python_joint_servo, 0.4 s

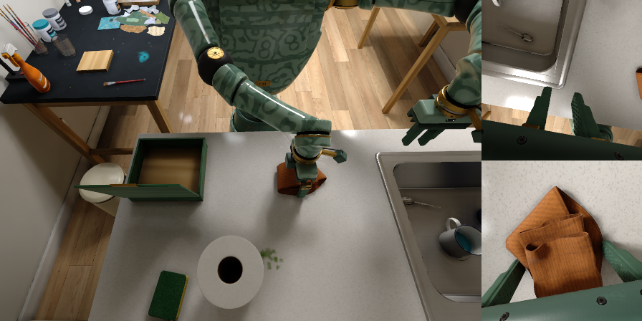R joints 90 -14 -95 41 118 -99 -7, 542 87 16, 0 1 -100, 100 7 0, 110. L joints 112 57 -99 90 -119 113 -6, 514 360 153, 0 -1 -100, -1 -100 1, 30. Torso joints 330. Base. Camera 858 -59 662, -50 -3 -87, 0 100 -3
right.servo_j([1.574, -0.251, -1.653, 0.722, 2.065, -1.731, -0.126])
right.gripper.move(0.110)
left.servo_j([1.946, 1.001, -1.731, 1.565, -2.081, 1.974, -0.100])
left.gripper.move(0.030)
torso.move(0.330)
base.move(0.000, 0.000, 0.000)

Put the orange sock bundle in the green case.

right.servo_j([1.574, -0.255, -1.652, 0.713, 2.066, -1.734, -0.130])
right.gripper.move(0.070)
